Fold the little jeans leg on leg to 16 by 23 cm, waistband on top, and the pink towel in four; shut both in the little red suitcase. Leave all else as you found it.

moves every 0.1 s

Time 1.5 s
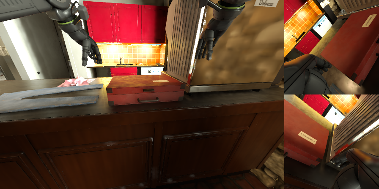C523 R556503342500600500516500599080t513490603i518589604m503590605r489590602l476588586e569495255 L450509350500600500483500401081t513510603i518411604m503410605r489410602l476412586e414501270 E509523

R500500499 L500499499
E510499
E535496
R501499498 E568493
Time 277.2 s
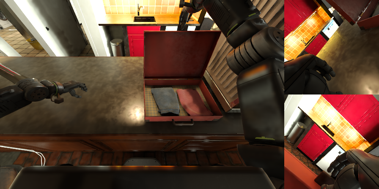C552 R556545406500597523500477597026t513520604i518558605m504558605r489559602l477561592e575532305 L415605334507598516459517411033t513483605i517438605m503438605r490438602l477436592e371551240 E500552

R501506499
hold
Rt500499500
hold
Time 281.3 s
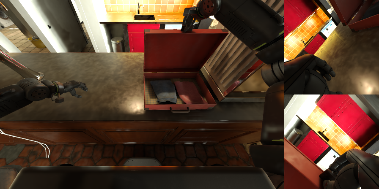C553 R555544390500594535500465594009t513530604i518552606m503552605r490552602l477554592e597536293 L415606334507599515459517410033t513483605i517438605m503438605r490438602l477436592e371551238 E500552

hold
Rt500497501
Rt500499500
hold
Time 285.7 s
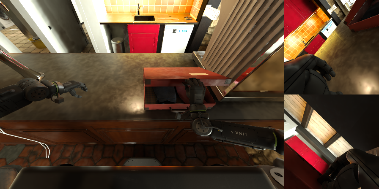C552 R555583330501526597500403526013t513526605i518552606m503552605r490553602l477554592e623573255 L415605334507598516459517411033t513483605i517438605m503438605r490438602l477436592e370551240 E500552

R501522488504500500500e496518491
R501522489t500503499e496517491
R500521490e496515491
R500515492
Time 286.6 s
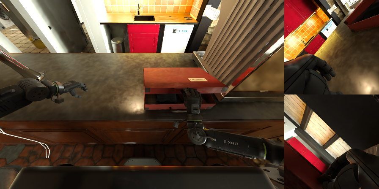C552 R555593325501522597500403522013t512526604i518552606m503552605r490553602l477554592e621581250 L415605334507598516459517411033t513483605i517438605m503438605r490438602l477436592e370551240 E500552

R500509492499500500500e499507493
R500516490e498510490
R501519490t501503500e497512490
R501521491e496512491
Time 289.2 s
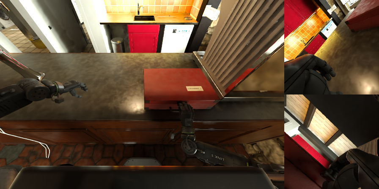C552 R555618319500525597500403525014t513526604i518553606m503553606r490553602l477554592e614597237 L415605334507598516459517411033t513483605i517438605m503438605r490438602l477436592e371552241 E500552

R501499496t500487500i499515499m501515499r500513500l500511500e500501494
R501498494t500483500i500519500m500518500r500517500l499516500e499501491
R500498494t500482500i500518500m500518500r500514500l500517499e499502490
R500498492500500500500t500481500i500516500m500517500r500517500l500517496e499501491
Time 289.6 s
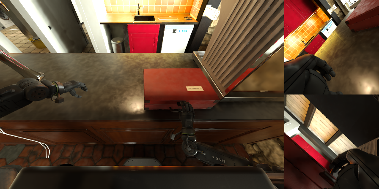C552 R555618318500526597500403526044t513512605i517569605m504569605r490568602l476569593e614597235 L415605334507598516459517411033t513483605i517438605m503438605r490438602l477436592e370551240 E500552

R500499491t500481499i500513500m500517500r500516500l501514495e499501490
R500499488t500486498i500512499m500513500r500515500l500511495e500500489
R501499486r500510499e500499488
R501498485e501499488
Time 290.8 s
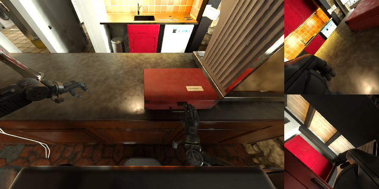C552 R555614307500528596500404528080t512490603i517589604m504589605r489590602l476588586e615594224 L415605334507598516459517411033t513483605i517438605m503438605r490438602l477436592e370552241 E500552

R500487495499500500500e502494492
R500489496e501497493
R500492498499500500500e500498493
R500495498
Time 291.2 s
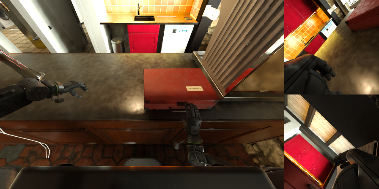C552 R555610306500529596500404529080t512490603i517589604m504589605r489590602l476588586e616593221 L415605334507598516459517411033t513483605i517438605m503438605r490438602l477436592e370552241 E500552

R501497499
hold
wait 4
R500500499
R500500500
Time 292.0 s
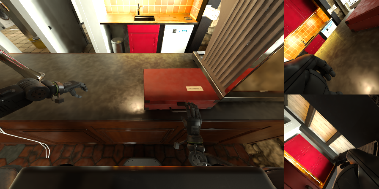C552 R555610306500529596500404529080t512490603i517589604m504589605r489590602l476588586e616593221 L415606334507598516459517411033t513483605i517438605m503438605r490438602l477436592e370552241 E500552

hold
hold
hold
hold
B495500500
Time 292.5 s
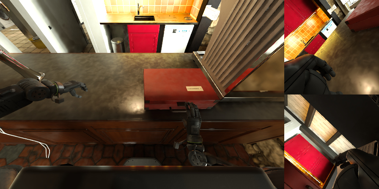C552 R555610307500529596500404529080t512490603i517589604m504589605r489590602l476588586e615593221 L415606334507598516459517411033t513483605i517438605m503438605r490438602l477436592e370552241 E500552

B482500500
B465500500
B453500500
B450500500
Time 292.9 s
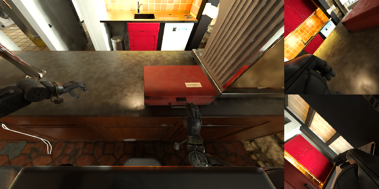C553 R555610305500530595500405530080t512490603i517589604m504589605r489590602l476588586e616592214 L415606332507599516459517410033t513483605i517438605m503438605r490438602l477436592e370551234 E500552

B456500501
B469500501
hold
hold
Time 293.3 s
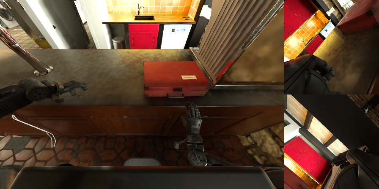C552 R555609308500529596500404529080t512490603i517589604m504589605r489590602l476588586e615593224 L415605336507598517459518411033t513483605i517438605m503438605r490438602l477436592e371552245 E500552

hold
hold
R500498494
hold
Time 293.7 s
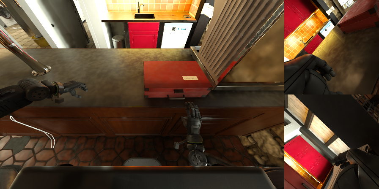C552 R555610306500529596500404529080t512490603i517589604m504589605r489590602l476588586e616593220 L415606334507598516459517411033t513483605i517438605m503438605r490438602l477436592e370551240 E500552

hold
hold
hold
hold
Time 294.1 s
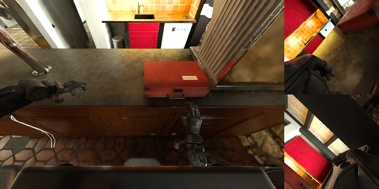C552 R555610307500529596500404529080t512490603i517589604m504589605r489590602l476588586e615593221 L415606334507598516459517411033t513483605i517438605m503438605r490438602l477436592e370552241 E500552

hold
Lt500504500i500496500m500496500r500495500l500496500
Lt500510500i500490500m500490500r500489500l500490500
Lt500515500i500485500m500485500r500485500l500489500
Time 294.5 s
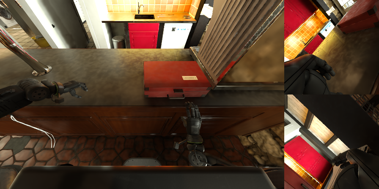C552 R555610307500529596500404529080t512490603i517589604m504589605r489590602l476588586e615593221 L415605334507598516459518411040t513487605i517434605m503434605r490434602l477432592e370552241 E500552

Lt500518500i500483500m500483500r500483500l500488498
Lt500518499i500484500m500482500r500482500l500489496
Lt500513498m500487500r500489500l500488494
Li500493499m500492500r500493499l500492496
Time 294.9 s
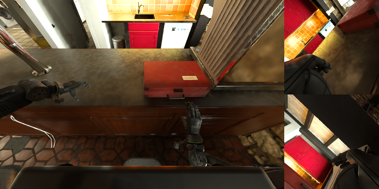C552 R555610307500529596500404529080t512490603i517589604m504589605r489590602l476588586e615593221 L415606334507598516459517411078t513506604i518415605m503415605r490414603l477419589e370552241 E500552

Lt500503499
Lr500498500
hold
hold
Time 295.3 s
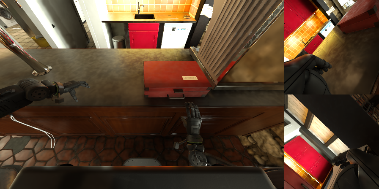C552 R555610307500529596500404529080t512490603i517589604m504589605r489590602l476588586e615593221 L415606334507598516459517411081t512511603i518412605m503410605r490410602l477413586e370552241 E500552

hold
hold
hold
hold
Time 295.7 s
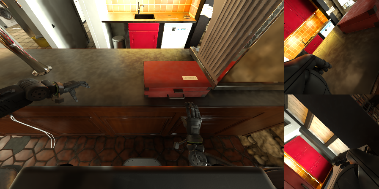C552 R555610307500529596500404529080t512490603i517589604m504589605r489590602l476588586e615593221 L415606334507598516459517411081t512511603i518412605m503410605r490410602l477413586e370552241 E500552

hold
hold
hold
hold
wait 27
done
